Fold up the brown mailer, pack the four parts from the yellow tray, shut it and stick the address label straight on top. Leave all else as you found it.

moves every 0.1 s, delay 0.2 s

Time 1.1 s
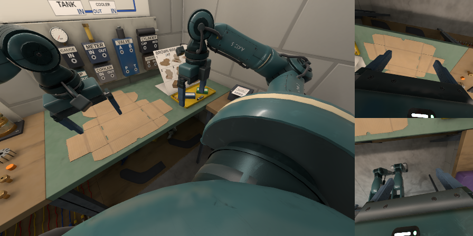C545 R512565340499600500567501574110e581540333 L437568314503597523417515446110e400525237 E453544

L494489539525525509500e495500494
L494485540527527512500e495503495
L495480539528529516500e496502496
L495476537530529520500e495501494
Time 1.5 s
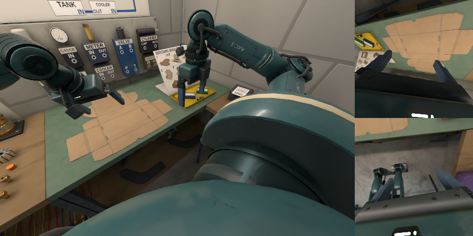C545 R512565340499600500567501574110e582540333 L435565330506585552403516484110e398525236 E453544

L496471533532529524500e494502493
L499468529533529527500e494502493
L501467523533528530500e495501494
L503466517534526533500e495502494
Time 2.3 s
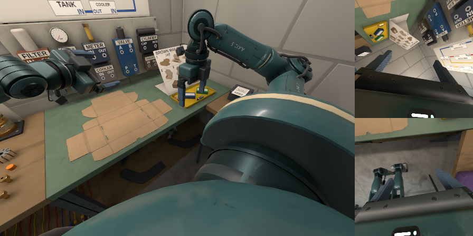C545 R512565340499600500567501574110e581540333 L434541352526524594443426535110e394527231 E453544

L495492488529514535500e492506489
L494497485528512533500e492507489
L495502483526510530500e493505489
L495504481525509528500e494505491
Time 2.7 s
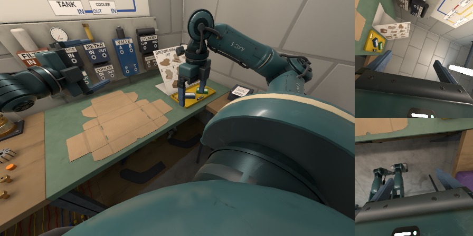C545 R512565340499600500567501574110e581540333 L432535348541501591496400503110e391529227 E453544

L497505480523508526500e494504490
L497506480521507523500e495504492
L499507481519507520500e496503493
L499507483517506517500e496504492
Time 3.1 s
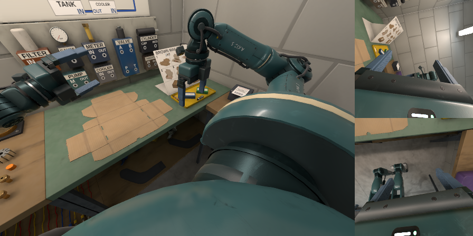C545 R512565340499600500567501574110e581540333 L431537340555490583533412467110e388531222 E453544

L499506485514505514500e497502494
L499506487511504511500e498502496
L499505489509503508500e498502496
L500503493506502505500
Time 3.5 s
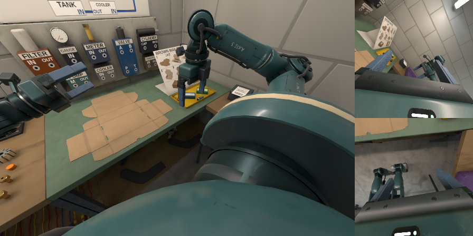C545 R512565340499600500567501574110e582540333 L430540333564486575549432445110e386532219 E453544

hold
L500500499
L500500500500500500500
hold
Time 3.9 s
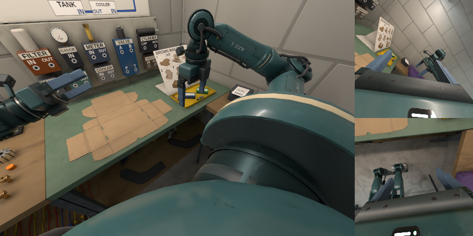C545 R512565340499600500567501574110e581540333 L430541330567485573552439439110e386533218 E453544

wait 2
L502498498501502502500
L505495494502504504500
L509492489503507508500e500493498
L513491483504510512500e499492495
L514491479504512515500e499489494
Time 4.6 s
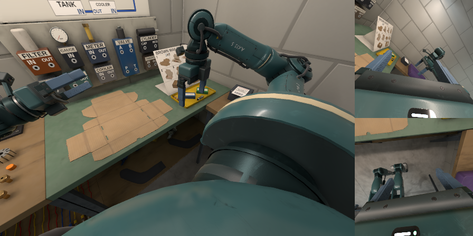C545 R512565340499600500567501574110e581540333 L431540329570485570552442437110e386532218 E453544

L514494477503513518500e500486494
L513499475502513521500e500485493
L509502475500512523500e500485492
L503506476499511524500e501484492
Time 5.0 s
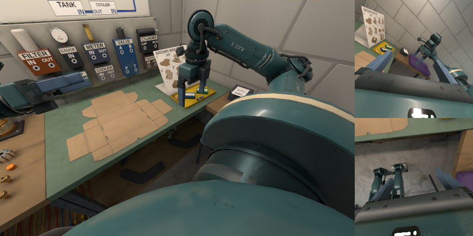C545 R512565340499600500567501574110e582540333 L437537321582499558551457426110e385527215 E453544

L497509479498509523500e501487493
L494509483498506521500e501488494
L492508487498504518500e501490495
L492506491498502514500e501492496
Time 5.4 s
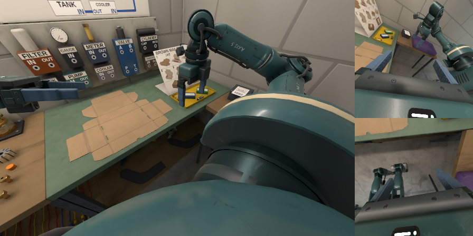C545 R512565340499600500567501574110e581540333 L439539311585528544551473418110e386521212 E453544

L494504495498501509500e501494498
L497502498499501504500e501497499
hold
hold
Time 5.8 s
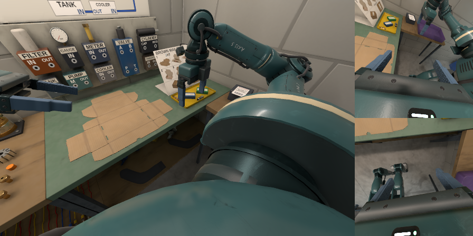C545 R512565340499600500567501574110e582540333 L436542306579546540553481417110e386518210 E453544

hold
L500500499500500501500
L501500495500502502500e499502500
L500501487498505505500e497507498
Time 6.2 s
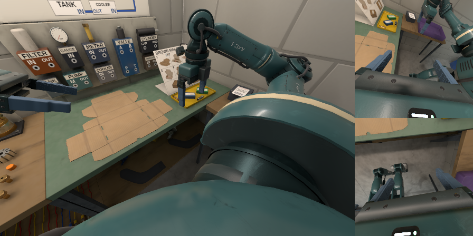C545 R512565340499600500567501574110e581540333 L435542306579547539553482417110e386517210 E453544

L497502482497507508500e496510498
L496502485498506507500e497508498
L497501492499503504500e498506499
Le500501501
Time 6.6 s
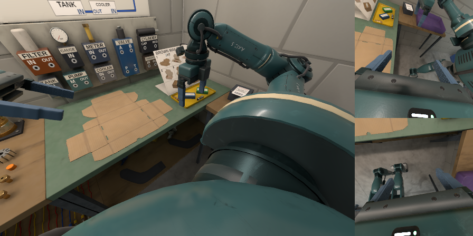C545 R512565340499600500567501574110e582540333 L435542301577555532548484414110e385520209 E453544

hold
hold
R484501494498510502500e482514513 L492507490499500507500
R467502488497519503500e465521523 L483515480498500514500
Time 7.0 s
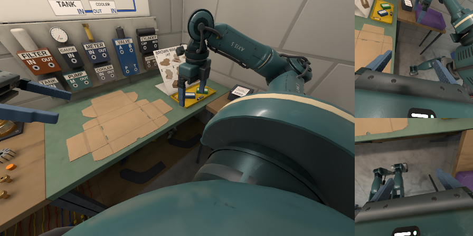C545 R512565340499600500567501574110e581540333 L434542300576557531547484413110e385521209 E453544

R456502485496524503500e457517525 L476519475498500518500
R451501483495528504500e455509522 L473521471498500520500
R447502482495532505500e456500518 L472522468498500522500
R444502481495533505500e457493515 L470524466498499524500
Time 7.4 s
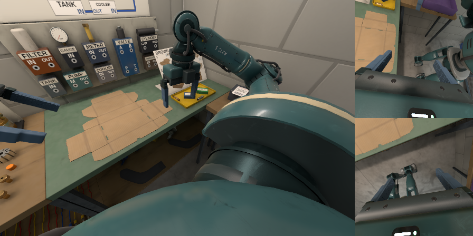C545 R498566335495600496585507553110e570546340 L427549291563572529549492413110e384517203 E453544

R443502481495533505500e458487512 L469523466498499524500
R443503481495533505500e457491510 L469523467497500524500
R443502482494534505500 L469522467497500524500
R444502482494533506500 L469521467497500523500
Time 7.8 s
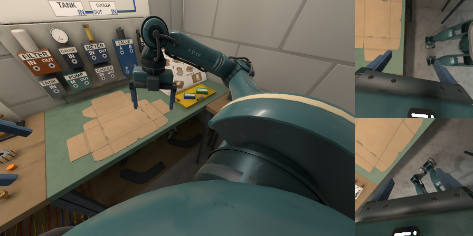C545 R474567326486599493599514507110e551545347 L414559277534590528551507414110e384512189 E453544

R450501484495529505500 L472518470498500521500
R471501491497517503500 L484510483499500512500
hold
hold
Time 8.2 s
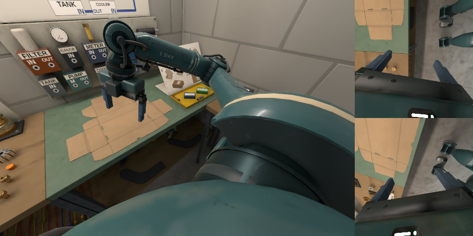C545 R453567319477597493591519464110e531544349 L402567264505597524547519414110e386511178 E453544

R501500500500500501500 L501500501
hold
hold
R500501501 L500501500
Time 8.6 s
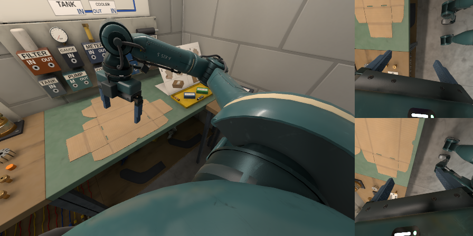C545 R452567319476597494590520461110e529544349 L402567264504597524546520414110e386511177 E453544

R500506501e501504500 L500506500e500505500
R500514500e501512500 L500514500e500513500
R501521500e501520500 L500521500e500520500
R500526500e501524500 L500526500e499523500
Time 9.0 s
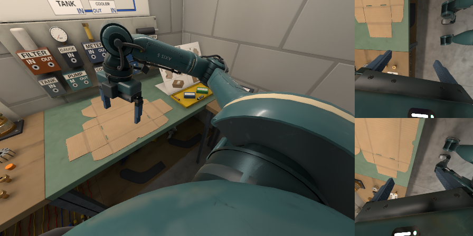C545 R452568319476597494590520461110e530543349 L402567264504597524546520414110e385510177 E453544

R500523500e500522500 L500523500e500521500
R500522500e500521500 L500522500e500521500
R500521500e500521500 L500521500e500521500
R500520500e500520500 L500520500e500521500
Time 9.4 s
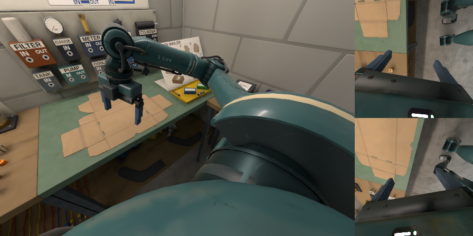C545 R452569319476597494590520462110e530544349 L402569263504597524546520414110e385510177 E453544

R500518500e499520500 L500518500e500520500
R500513500e498517500 L500513500e501518500
R500506500 L500506500
hold
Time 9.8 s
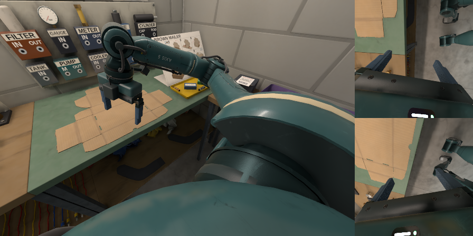C545 R452568319476597494590520462110e530544349 L402568263504597524546520414110e385510177 E453544

hold
hold
hold
hold
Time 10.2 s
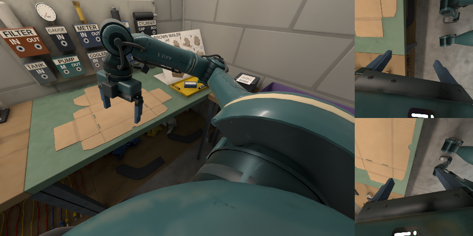C545 R452567319476597494590520462110e530544349 L402567264504597524546520414110e386511177 E453544

B503496498
B508489494
B513482490
B517476487
B521471484
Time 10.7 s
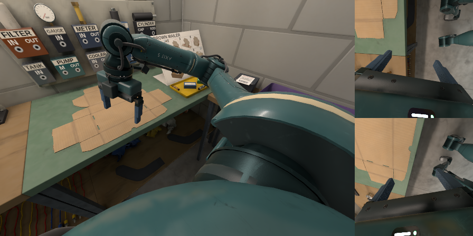C545 R452567319476597494590520462110e530544349 L402567264504597524546520414110e386511177 E453544

B523468482
B524466481
B525465481
B525466481
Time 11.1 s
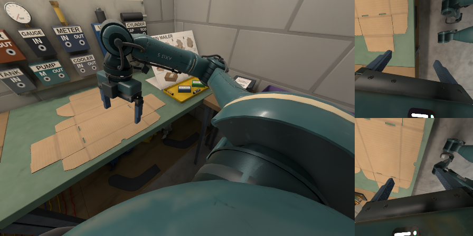C545 R452567319476597494590520462110e530544349 L402567263504597524546520414110e386511177 E453544

B522469483
B519474486
B515479488
B511485491
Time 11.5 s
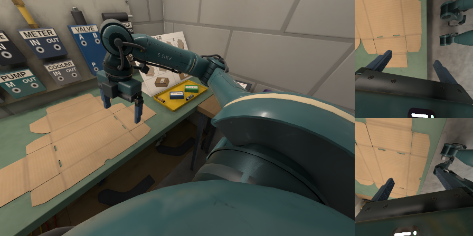C545 R452567319476597493590520461110e530544348 L402567263504597524546519414110e386511177 E453544

B505492495
hold
hold
hold
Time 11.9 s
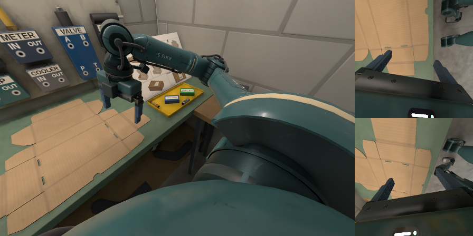C545 R452567319476597493590520462110e530544348 L402567263504597524546519414110e385511177 E453544

hold
hold
E508500
E532499
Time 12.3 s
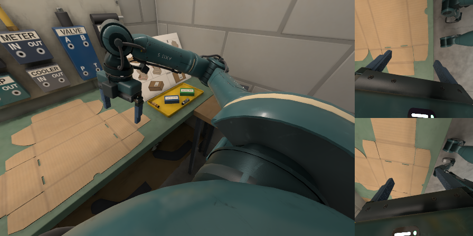C545 R452567319476597494590520462110e530544349 L402567263504597524546520414110e385511177 E453544

E565498
E594497
E609496
E603496
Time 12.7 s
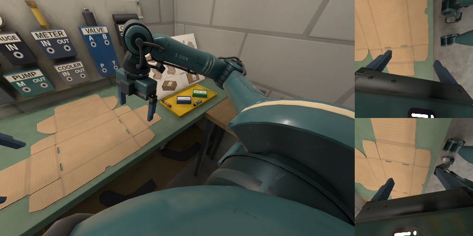C544 R468567325475597497583520448110e549544342 L409567278508597523532520407110e379511195 E462543

E578497
hold
hold
hold
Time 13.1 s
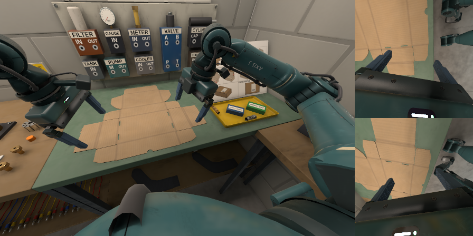C544 R510568329476597508555520419110e591545313 L437568309516597518493520402110e377511245 E485542

hold
hold
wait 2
R492509489501505506460 L511515501496493503482
R483518479502509511460 L522529501492487505500
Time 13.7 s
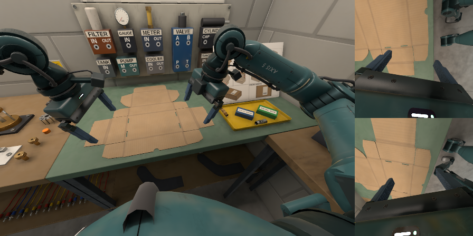C544 R514568329477597509552520417110e595545309 L441568312517597517489520403110e378511250 E487542

R481522475503511513460 L527536502491484507500
R480521476503512513460 L526535502492484506500
R480521475502512514460 L526535501491484506500
R482519477502510513460 L525532500492485506500e536501534
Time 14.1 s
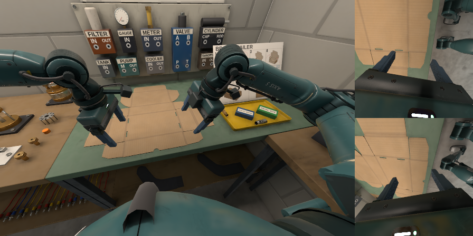C544 R508575320464592516537529412084e598549306 L450579313507599509506509401092e386509261 E487542

R489512485501506508500 L516520500495491504500
R496503494500502503500 L505506500
hold
hold
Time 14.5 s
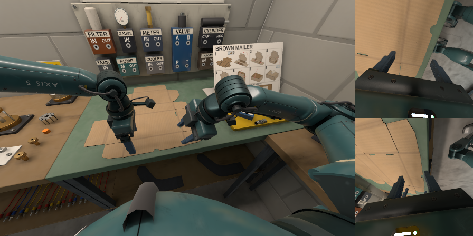C544 R502581313453586522521535409048e600555304 L458590313499600500522500403092e399510275 E487542

R500500501 L500502500500500500500
L500512501
L500522501
L500525500
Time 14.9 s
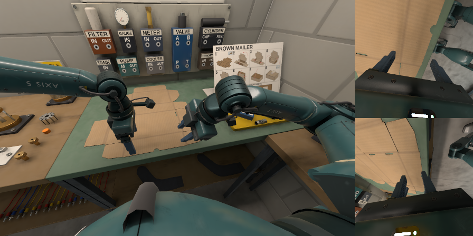C543 R502581313453585522521535409040e600555304 L458591313500600500522501403092e399510275 E487542

L500521500500499499500
L500514500
L500511500
L500511500
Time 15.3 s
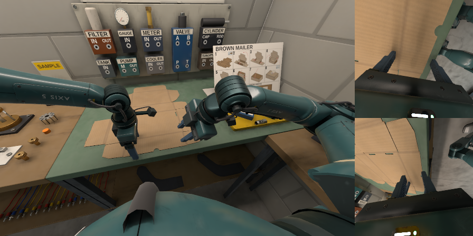C543 R502581313453585522521535409040e600556304 L458600313500600501523501403091e399515278 E487542

L500511499
hold
hold
L500511500496501499478
hold
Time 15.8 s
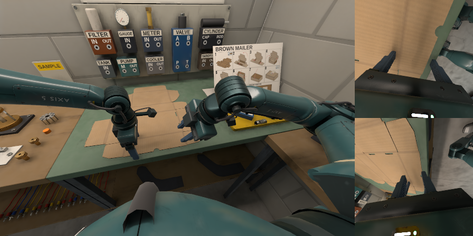C543 R502581313453585522521535409040e600556304 L458600314500600503523503403091e399515278 E487542

L500511500
hold
L500511499494500499500
L500510499492500498500
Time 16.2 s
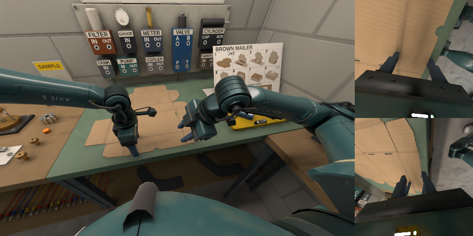C543 R502581313453585522521535409040e600556304 L458600315499600503523503403074e400515278 E487542

L500508499488500497500
L500506499484500496505
L499505500480500496500
L499505500478500495500
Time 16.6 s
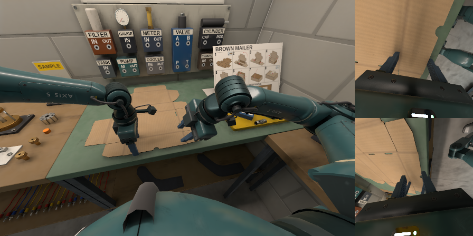C543 R502581313453585522521535409040e600556304 L458599315501600495523494403074e400516279 E487542

L499505501478500495500
L499505502478500495500
L499505502478500495500
R498503502501500500500 L499505503478500495500
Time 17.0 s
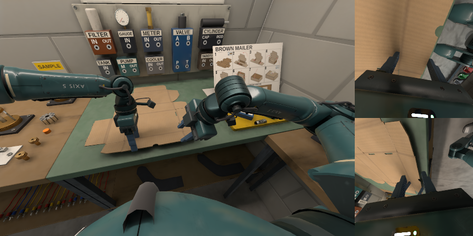C543 R502581313453585522521535409040e600556304 L458596315507595469522468408073e402522282 E487542

R492510504506501501500 L499506503479500495500
R485518507512501502500 L499507503481500496500
R482521511515500503500 L499509501487500497500
R483521515516500504500
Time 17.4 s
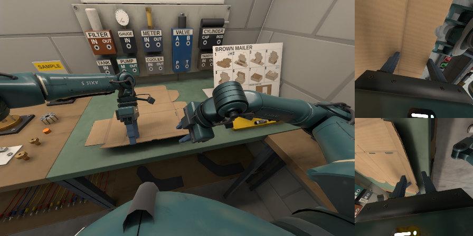C543 R499584314452583528520541411040e599557305 L457594317513582444519443420071e408529287 E487542

R485520516518500504500 L500512499497500499507
R487518514519500504500
R492510509512500503500
hold
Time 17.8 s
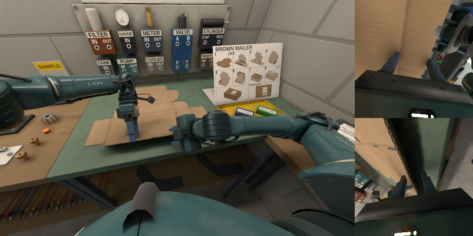C543 R492592319448571548517563424040e595565305 L457593317514578439518438424071e411532289 E487542

R499501502501500500500
R500501502
hold
hold
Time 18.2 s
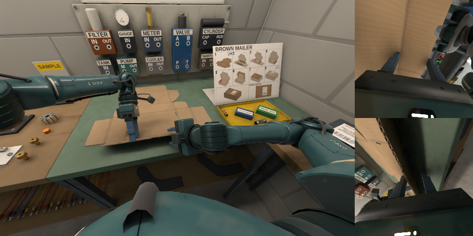C543 R491594320446566553516569430040e594569304 L457593317514578439518438424070e411532289 E487542

hold
hold
hold
R499502502
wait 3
R500501502 L500501501500500500500
hold
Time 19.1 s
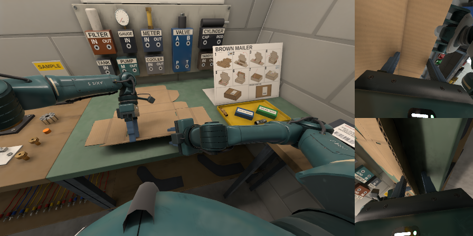C543 R491594321447566553516569430040e594569304 L457593317514578439518438424070e411532289 E487542

L500502501499500500490
L500502500499500500505
hold
L500500500500500499509
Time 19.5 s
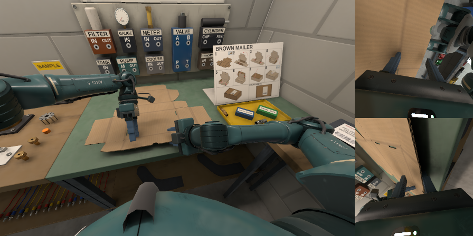C543 R491594320446566553516569429040e594569303 L457593317514578439518438424060e411532289 E487542

hold
L500500501
L500500500
hold
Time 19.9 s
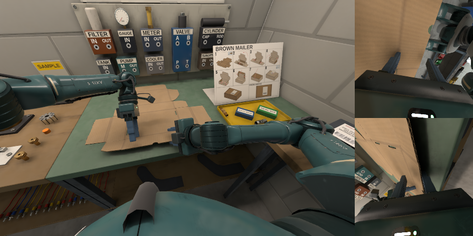C543 R491594321447566553516569429040e594569303 L457593317514578439518437424068e411532289 E487542

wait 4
L500500500
hold
R499500502501500500460 L500502500500500500508
R500499505503500500500 L500508498499500500500
R500499507505500501500 L499512497498500500500
R500501507
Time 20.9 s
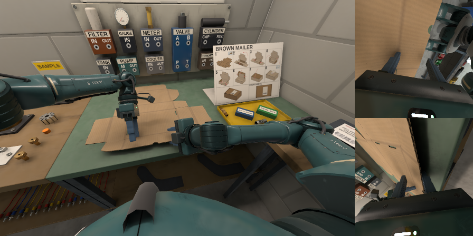C543 R491594321447566553516570430035e594569303 L457592317514578439518437424072e411532289 E487542

R499501505 L499511498
hold
R499502501 L499508499499500500500
R499505499 L498502500501500501500
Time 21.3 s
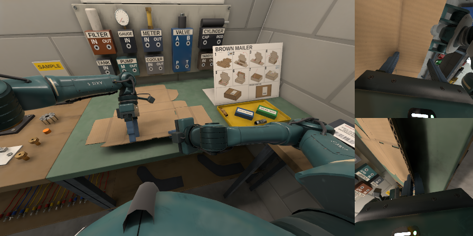C543 R491593323446562557514573434004e595570303 L457593317515578439518437424074e411532289 E487542

L496493501505499503500
L491481501509495506500
R500504499495500499500 L486472502511490507500
R500503500488499497500 L481471506510484505500
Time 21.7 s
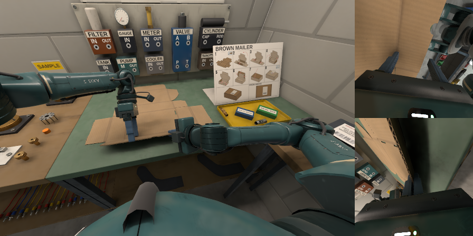C543 R491592323446561558514574435003e595570303 L456590317513582444521442421076e410530288 E487542

R502502499481499496500 L476475511508478501500
R505501497474498494500 L470479517506472498500
R508501495467497492500 L467481520504470496500e473493476
R510502493460497490500e490488510 L467482521504470495500e475494476
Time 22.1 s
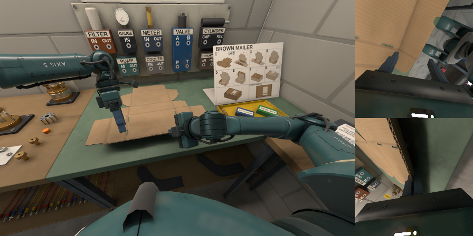C543 R491591324447571546518562424003e594566304 L448579320521589460545455423076e400520280 E487542

R512503491456497488500 L467481522505470495500
R512506488457496487500 L466482522505469495500
R512508486458495487500 L468484520503471494500
R509510488461495488500 L476492514498479493500
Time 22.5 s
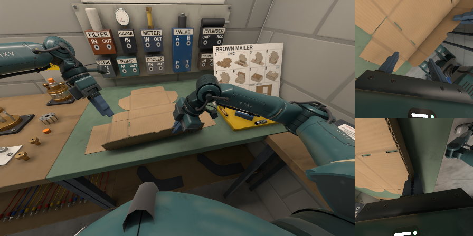C543 R495589322457590501528514405004e591560308 L433571329542589481572455447076e389518270 E487542

R508512491462496488500 L485499509493486491500
R506513494465497488500 L488503507491489490500
R504513496469498489500e472505508 L488504507491489490500
R501513498474498491500e475496508 L488503506491489490500
